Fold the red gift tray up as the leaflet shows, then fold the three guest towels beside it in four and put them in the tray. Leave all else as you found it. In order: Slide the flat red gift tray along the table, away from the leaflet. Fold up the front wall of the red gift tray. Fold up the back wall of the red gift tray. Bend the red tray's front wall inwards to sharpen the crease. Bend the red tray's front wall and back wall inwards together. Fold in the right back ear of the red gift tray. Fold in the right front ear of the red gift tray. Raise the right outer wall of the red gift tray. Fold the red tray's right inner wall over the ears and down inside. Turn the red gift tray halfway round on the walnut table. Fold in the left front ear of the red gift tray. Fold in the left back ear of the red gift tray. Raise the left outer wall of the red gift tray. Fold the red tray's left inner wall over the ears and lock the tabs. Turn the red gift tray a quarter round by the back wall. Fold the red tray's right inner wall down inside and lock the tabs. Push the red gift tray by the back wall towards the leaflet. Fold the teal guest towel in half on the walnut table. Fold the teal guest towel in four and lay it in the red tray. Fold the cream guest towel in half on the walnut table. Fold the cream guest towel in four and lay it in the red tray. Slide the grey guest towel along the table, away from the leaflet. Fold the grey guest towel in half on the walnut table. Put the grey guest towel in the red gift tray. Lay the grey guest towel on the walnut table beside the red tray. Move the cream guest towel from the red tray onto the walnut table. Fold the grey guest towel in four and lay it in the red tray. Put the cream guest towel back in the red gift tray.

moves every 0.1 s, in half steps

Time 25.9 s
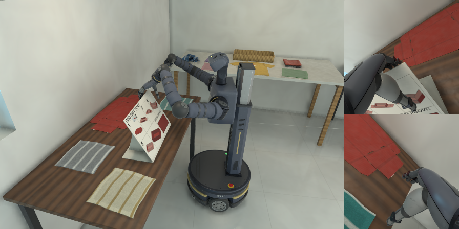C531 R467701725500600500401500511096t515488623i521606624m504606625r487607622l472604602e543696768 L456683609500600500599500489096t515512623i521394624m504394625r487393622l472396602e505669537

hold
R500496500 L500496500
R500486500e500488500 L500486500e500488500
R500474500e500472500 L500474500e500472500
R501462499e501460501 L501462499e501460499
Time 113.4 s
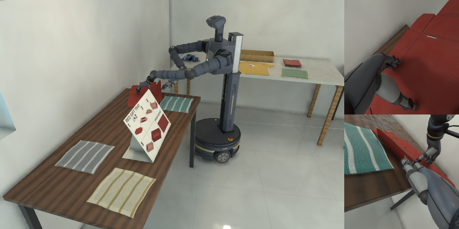C531 R494735746489597478414480454030t556604574i527643597m504653602r482641602l460623585e497669841 L431734734498600501595502468096t516511623i521394624m504393625r487393621l472396602e529676696

L487510501t499501500
Rr500504495 L497514500
L500514500
L501516499
Rr500499500 L501516499
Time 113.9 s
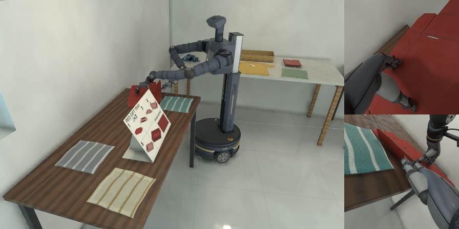C531 R494735746489597478414479454030t556604574i527643597m504653602r483642601l460623585e497669841 L430735735497600501595503468096t515513623i521394624m504394625r487393621l472396602e528677699

Rr500503496
hold
hold
R504496507497504497500
R515488519495508494500e501492516
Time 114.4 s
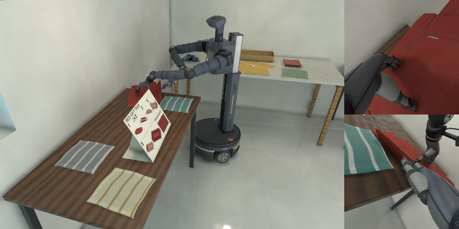C531 R495734747489597477413480456030t556604574i527643597m504653602r483642601l460623585e497669842 L430735735497600501595503468096t515513623i521394624m504394625r487393621l472396602e528677699

R519478529493512493500e500488530 Lt499498501m500499501
R516470537493514490500r500499500
R508462541492516488500r499503496
R498456542491516487500
R486454543491516487500
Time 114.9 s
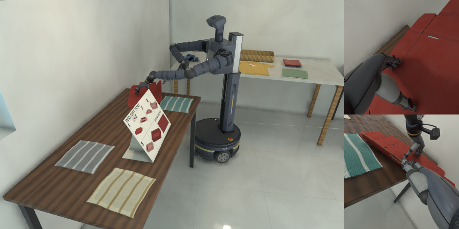C531 R498724757495595470406486470030t556604574i527643597m504653602r483642602l460623585e498666853 L430735735497600501595504468096t515513623i521394624m504394625r487393621l472396602e528676699

R476456542491518487500e511470558
R466458537491518487500r500503496 Lt499497501
R456462532491518487500
R450468525491516487500
R447478519491516487500
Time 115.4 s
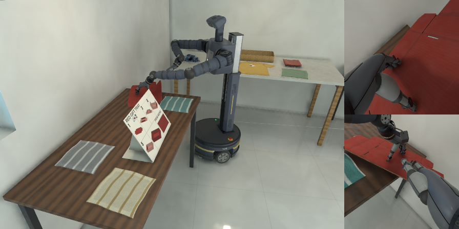C531 R488714765501593462401495486030t556604574i527643597m504653602r483642601l460623585e502659866 L430735735497600501595504468096t515513623i521394624m504394626r487393621l472396602e528677699

R447486511492514491500
R450494505493512493500e503490506 Lm501499500
R465498500495510494500e501492501 Le500502503
R482500501
hold
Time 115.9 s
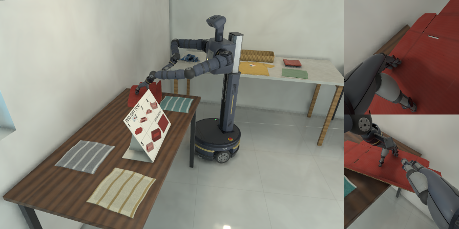C531 R479712767502591458400500495030t556604574i527643597m504653602r483642601l460623585e503658869 L430735735497600501595503468096t515513623i521394624m504394625r487393621l472396602e528676699

Lt499497501
R499502499
Lm500499500
hold
R497504497
Lt499497501
hold
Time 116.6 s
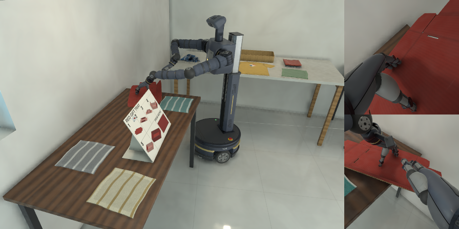C531 R479712766502591458400500495030t556604574i527643597m504653602r483642601l460623585e503658868 L430735735497600501595503468096t515512623i521394624m504394625r487393621l472396602e528676699

hold
Ri500499501r500502497
Rt501499500i499490509m500496504 Lm500499501
Rt504497502i498467516m500477515r501491506l501495504
Rt507495503i497451510m500451516r502467512l503479513 Lt499496501
Rt507493505i498452499m500441504r503446507l506460511
Rt505495504i499472494m500459496r503453498l506460502
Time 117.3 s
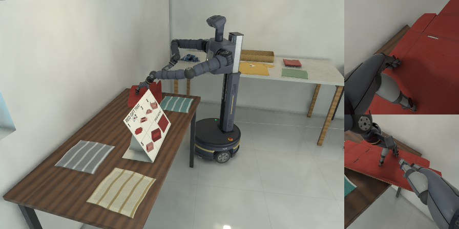C531 R479712766502591458400500495000t561599578i524593610m504605619r485607614l464601598e503658868 L430735735497600501595503468096t515512623i521394624m504394626r487393621l472396602e528676699

Rt503497502r502471491l504470495
Ri500496498m500493496l502485495
Rl501493497 Lm500499500
Rl501497498
hold
hold
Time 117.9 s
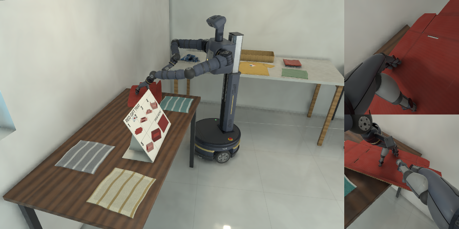C531 R479712766502591458400500495000t564596580i524581605m505584611r487578605l469569591e503658868 L430735735497600501595503468096t515512623i521394624m504393625r487393621l472396602e528676699

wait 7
Lt500495501
hold
hold
Lt500494501
hold
Lt500495501
hold
R497502500 Lm500501500
hold
hold
hold
Lt499496500
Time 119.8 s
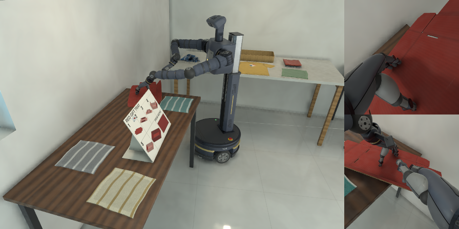C531 R480712766502591458400500495000t564596580i524581605m505584611r487578605l469569591e503658868 L430735734497600501595503468096t515511623i521394624m504393625r487393621l472396602e528676700

Lm500502501
hold
Lt499496501
hold
Lm500502501
hold
hold
Lt500496501
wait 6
Lm500502501
hold
hold
hold
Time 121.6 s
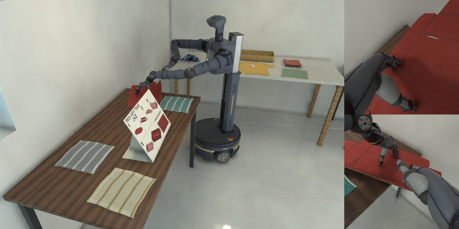C531 R479712766502591458400500495000t564596580i524581605m505584611r487578605l469569591e503658868 L430735735497600501595503468096t515512622i521394624m504393625r487393621l472396602e528676699

R484506506501496499500 L501512499500500500500
R471512513504494499500 L501508499503500503500
R463520516506494500500 L501504499503500506500
R461524514504492502500 L501502499503500506500m500500499
R463532510504492502500 Lm500499499
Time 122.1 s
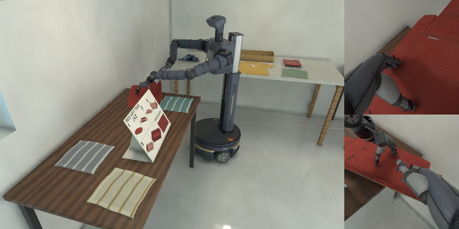C531 R472717770504592461401500489000t564596580i524581605m505584611r487578605l469569591e504659870 L430735734494600502594506468096t515511623i521394624m504395626r487393621l472396602e529676697

R464538506506492500500 L499504499
R473544498506492500500 Lm500499500
R482546489506492500500
R489540485504492502500e492514480
R498534486504494502500e492510480
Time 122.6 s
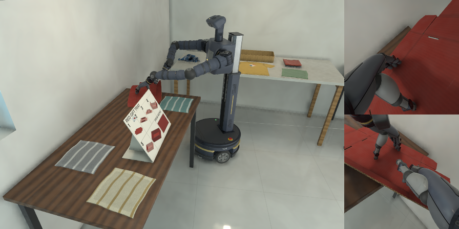C531 R466727768507594466402500482000t564596580i524581605m505584611r487578605l469569591e503663867 L430735734494600502594506468096t515511623i521394624m504394625r487393621l472396602e529676697

R514522492e496506490
R530510497
R530502497500506500500
R523502490500512500500
R522502482500516500500
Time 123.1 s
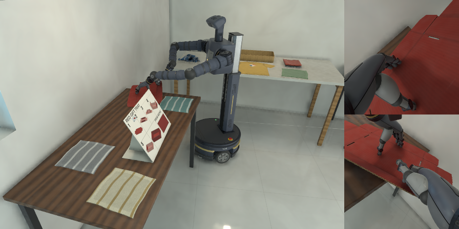C531 R473730766505594466401500486000t564596580i524581605m505584611r487579605l469569591e502665865 L430735734494600502594506468096t515510623i521394624m504394625r487393621l472396602e529677697

R525500480500518500500
R525500480500518500500
R523502478500518500500
R522502477499518499500
R519502477499518499500r500498501
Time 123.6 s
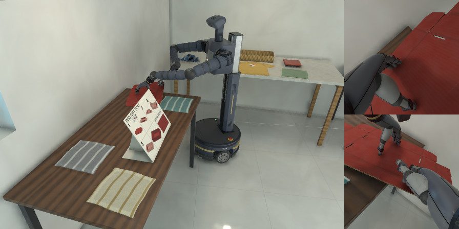C531 R478730760499594465400500503000t564596580i524581605m504584611r487579605l469569591e500669856 L430735734494600502594506468096t515510623i521394624m504394625r487393621l472396602e529677697

R519502477500520500500e490506454
R521502475500520500500 Lt500498500
R518500478501516499500
R515502481501514499500r499499500
R511502482500512500500
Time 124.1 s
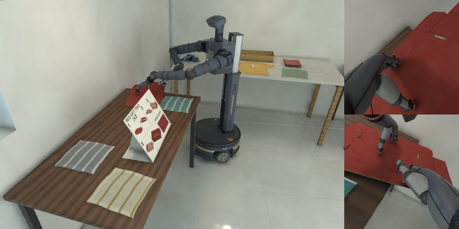C531 R483730755494594467402500519000t564596580i524581605m504584611r487578606l469569591e498671845 L430734734494600502594506468096t515510623i521394624m504394625r487393621l472396602e529677697

R508502485500510500500
hold
Rm500500501r501501500
hold
hold
hold
hold
Rm501501501
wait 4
Rm499502500
hold
hold
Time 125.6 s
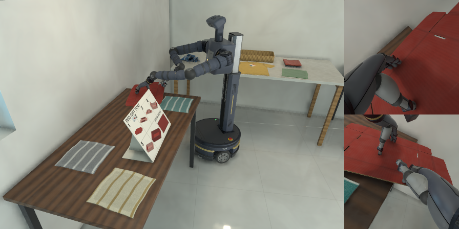C531 R484730753493594467402500522000t564596580i524581605m505584611r487578606l469569591e498672842 L430734734494600502594506468096t515510623i521394624m504394625r487393621l472396602e529677697

hold
Rm500501501 Lt500498501
hold
hold
hold
hold
hold
Lt501498500
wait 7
Lt500498501
hold
hold
hold
hold
Rm500500501
hold
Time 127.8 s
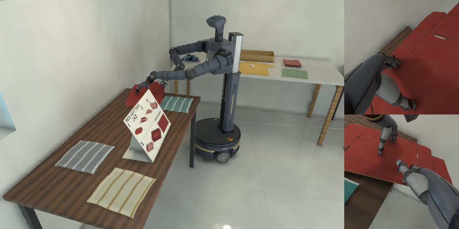C531 R484730753492594467402500522000t564596580i524581605m505584611r487578606l469569591e498672842 L430734734494600502594506468096t515509623i521394624m504394625r487393621l472396602e529677697

hold
Rm500501500
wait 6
R490488510
R481476521
R472470529500498500500
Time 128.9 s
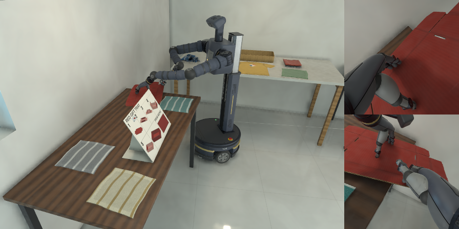C531 R481727756493594467402500522000t564596580i524581605m505585611r487578606l469569591e498670845 L430734734494600502594506468096t516509623i521394624m504394625r487393621l472396602e529677697

R468472533 Lt500499500
R462474535499498499500e504472545
R459476538499498499500m500499500
R455478542500496500500
R452478545
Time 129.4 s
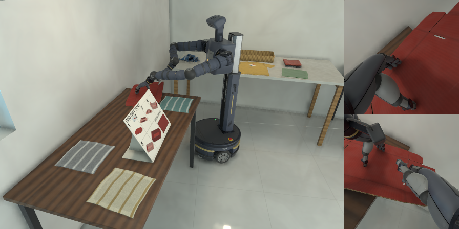C531 R470720767494594467402500519000t564596580i524581605m505584611r487578606l469569591e499664857 L430734734494600502594506468096t516509623i521394624m504394625r487393621l472396602e529677697

R447480546500498500500
R445484546500498500500
R443486547500496500500e514482542
R442490549e516486540
R439494549500498500500e514492533
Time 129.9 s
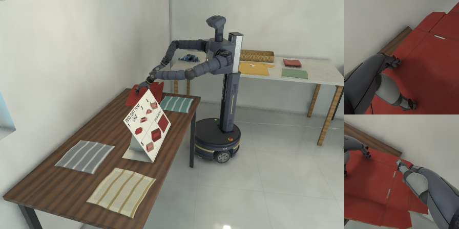C531 R455716779495594466401501517000t564596580i524581605m505584611r487578606l469569591e503661868 L430734734494600502594506468096t515509623i521394624m504394625r487393621l472396602e529677697

R437498547499498501500e513492529
R437502547500496503500
R436506549
R438514544500498500500
R439520543500498500500
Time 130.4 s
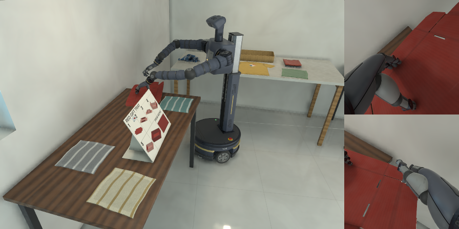C531 R438718792495594466401500514000t564596580i524581605m505584611r487578606l469569591e506660874 L430734734494600502594506468096t515510623i521394624m504394625r487393621l472396602e529677697

R441528539500498500500
R445536535500498500500
R454546527500498500500
R461550523500498500500e494518484
R468556516500498500500e495520483
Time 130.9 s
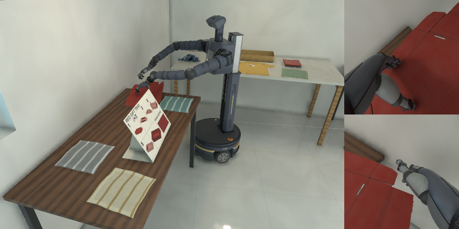C531 R425729800497594466401501511000t564596580i524581605m505584611r487578606l469569591e505665872 L430734734494600502594506468096t515510623i521394624m504394625r487393621l472396602e529676697

R477556510501498501500e495522483
R487558507501498501500e496526484
R491554503499498501500e498526486
R496552501500498500500
R499544501
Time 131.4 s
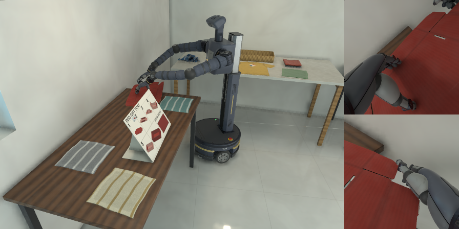C531 R423744801497594466400501509000t564596580i524581605m505584611r487578606l469569591e504671867 L430734734494600502594506468096t515510623i521394624m504394625r487393621l472396602e529676697

R500526500
hold
hold
R500500500
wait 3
R501498501 Lt501498500
hold
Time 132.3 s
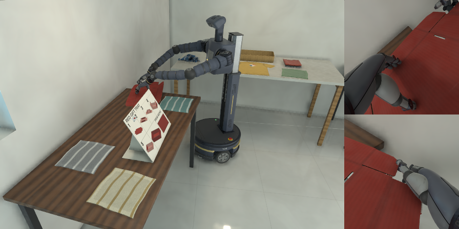C531 R423746801497594466400500509000t564596580i524581605m505584611r487578606l469569591e504673867 L430734734494600502594506468096t515510623i521394624m504394625r487393621l472396602e529676697

hold
Lt501498501
hold
hold
hold
hold
Lt500499500
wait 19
R513500499
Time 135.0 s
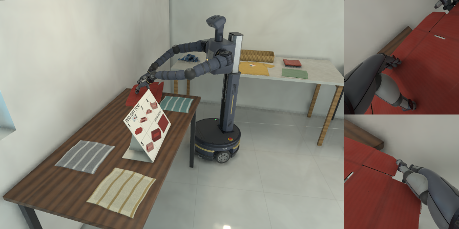C531 R423745801497594466400500509000t564596580i524581605m505584611r487578606l469569591e504673867 L430734734494600502594506468096t515510623i521394624m504394625r487393621l472396602e529676697

R527500497
R534502498
R533500497
R530500503
R528500504
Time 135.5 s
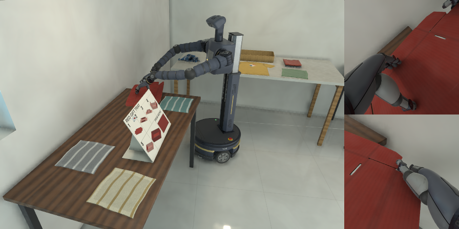C531 R431745801497594466400500509000t564596580i524581605m505584611r487578606l469569591e507673872 L430735734494600502594506468096t516510623i521394624m504394625r487393621l472396602e529676697

R531500507i499499500
R531500507
R530502505
R528502504i500499500e511492520
R528500504
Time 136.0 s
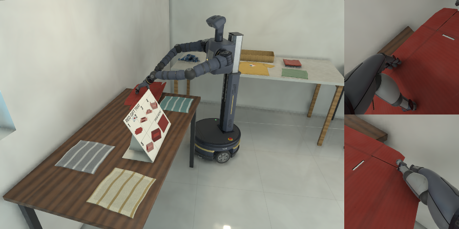C531 R439746803497594466400500509000t564596580i523581605m505584611r487578606l469569591e510673878 L430735734494600502594506468096t516511623i521394624m504394625r487393621l472396602e529677697

R528500504
R531500504
R530500503i501498500
R530500503
R530500500i501499499
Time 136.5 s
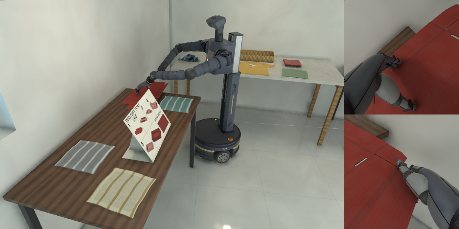C531 R446745804497594466400500509000t564596580i523580605m505584611r487578606l469569591e513673883 L430735734494600502594506468096t515511623i521394624m504394625r487393621l472396602e529677697

R527500500
R524500499
hold
R504502499
Ri500500501
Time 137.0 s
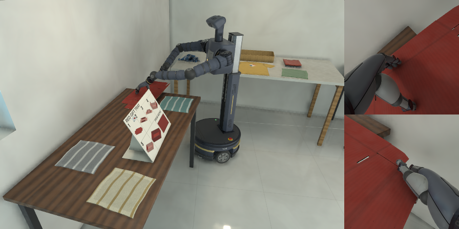C531 R451746804497594466400500509000t564596580i524580604m505584611r487578606l469569591e515673885 L430735734494600502594506468096t515511623i521394624m504394625r487393621l472396602e529677697

R500500500
Ri499500501
hold
hold
hold
hold
Ri500500499 Lt501497500
hold
Lt502497501
hold
hold
Lt501497501
hold
hold
Lt501498500
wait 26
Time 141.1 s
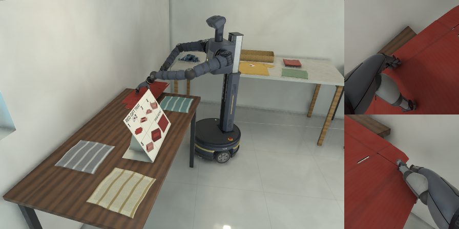C531 R451745804497594466400500509000t564596580i523580604m505584611r487578606l469569591e515673885 L430735734494600502594506468096t515510622i521394624m504394625r487393621l472396602e529677697

R486502505
R470502512
R460500516500502500500
R457498515501504499500
R453500514e484486482
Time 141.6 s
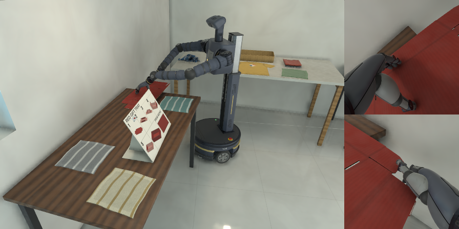C531 R444745807497594467401501511000t564596580i523580604m505584611r487578606l469569591e514673883 L430735734494600502594506468096t515510622i521394624m504394625r487393621l472396602e529677697

R450500514501502499500e482490478 L501502501t501496501i500502501m500502500r500502500l500501501
R444500511501504499500e481494474 L503494500503502500500
R443500506501504499500 L507484499504502499500t501493502i500505501m500505500r500504500l500503502
R442498494501504499500 L516478499507504499500t500498502r500503500
R446498480503504500500 L523474501509504497500t499501501
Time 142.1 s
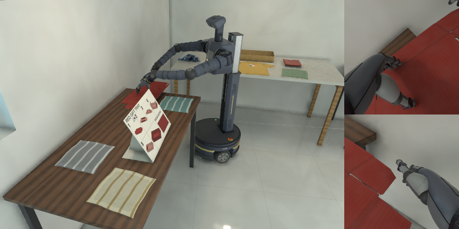C531 R429746809498595468401503513000t564596580i523580604m505584611r487578606l469569591e508671875 L432732735495600505594506466091t516505624i521399625m504398625r488397621l472399604e530676694

R453498464503504500500 L530480500509504495500
R462500453501504499500 L535486500509504495500
R469500447501504499500 L538494500510504496500
R474500442503504500500 L540498501510506496500
R478498441503504500500 L537506501509506495500e518504472
